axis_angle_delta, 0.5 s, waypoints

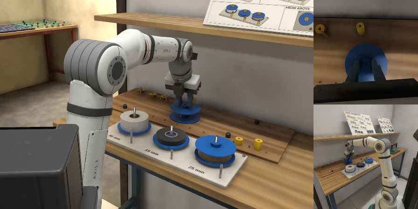R 533 -318 57, 35 -22 -91, -53 -85 0, 29. Base. Camera -397 -123 438, 92 -9 -38, -9 -100 3

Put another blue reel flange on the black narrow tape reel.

position: -15.2 6.2 4.0; rotation: 0.02 0.02 1.00 16.3; gripper: 1.8
base: 0.0 0.0 0.0
